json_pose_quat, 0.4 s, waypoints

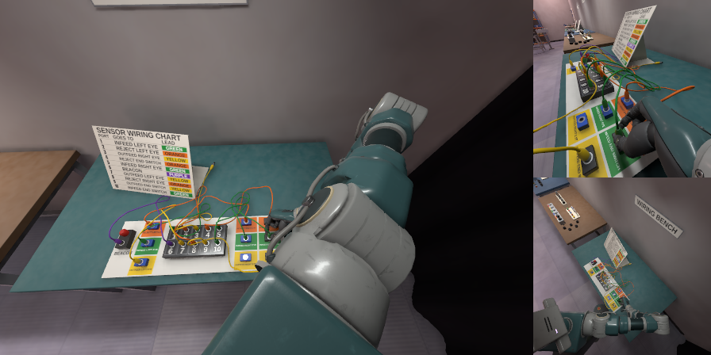R 218 -244 59, 4 63 -77, 100 -8 -1, 2, tips 14 34 124, 16 57 126, 7 45 63, -10 43 56, -22 42 51. Base. Head -53 55. Camera 94 -63 752, 35 -46 -82, -80 -61 0
{"arm": {"position": [0.218, -0.244, 0.059], "rotation": [0.232, -0.692, -0.639, -0.243], "gripper": 0.002, "thumb": [0.014, 0.034, 0.124], "index": [0.016, 0.057, 0.126], "middle": [0.007, 0.045, 0.063], "ring": [-0.010, 0.043, 0.056], "little": [-0.022, 0.042, 0.051]}, "base": [0.000, 0.000, 0.000], "head": [-0.919, 0.957]}

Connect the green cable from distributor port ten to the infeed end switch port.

{"arm": {"position": [0.216, -0.245, 0.046], "rotation": [0.232, -0.693, -0.639, -0.240], "gripper": 0.000, "thumb": [0.018, 0.067, 0.109], "index": [0.023, 0.024, 0.108], "little": [-0.021, 0.042, 0.051]}, "head": [-0.919, 0.955]}
